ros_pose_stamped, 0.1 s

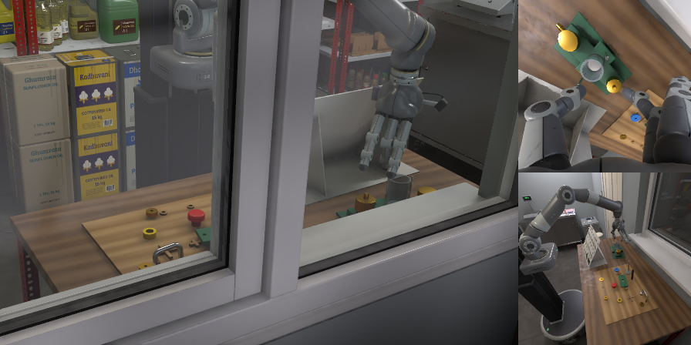R 733 142 1003, 1 -1 -100, 52 -85 1, 64, tips 0 -45 176, 30 115 165, 0 42 178, -30 123 159. Base. Camera 1800 -945 1641, -75 51 -43, 54 84 6
pose: {position: {x: 0.7330, y: 0.1421, z: 1.0029}, orientation: {x: 0.963, y: 0.271, z: 0.004, w: 0.006}}
gripper: {position: 0.0639}
thumb: {thumb_x: 0.0000, thumb_y: -0.0447, thumb_z: 0.1758}
index: {index_x: 0.0303, index_y: 0.1150, index_z: 0.1652}
middle: {middle_x: 0.0000, middle_y: 0.0425, middle_z: 0.1783}
ring: {ring_x: -0.0303, ring_y: 0.1225, ring_z: 0.1589}
base: {forward: 0.0000, left: 0.0000, turn_left: 0.000}

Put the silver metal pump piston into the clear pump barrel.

pose: {position: {x: 0.7299, y: 0.1028, z: 1.0058}, orientation: {x: 0.963, y: 0.271, z: 0.002, w: 0.010}}
gripper: {position: 0.0646}
thumb: {thumb_x: 0.0000, thumb_y: -0.0455, thumb_z: 0.1758}
index: {index_x: 0.0303, index_y: 0.1206, index_z: 0.1608}
middle: {middle_x: 0.0000, middle_y: 0.0429, middle_z: 0.1784}
ring: {ring_x: -0.0303, ring_y: 0.1242, ring_z: 0.1568}
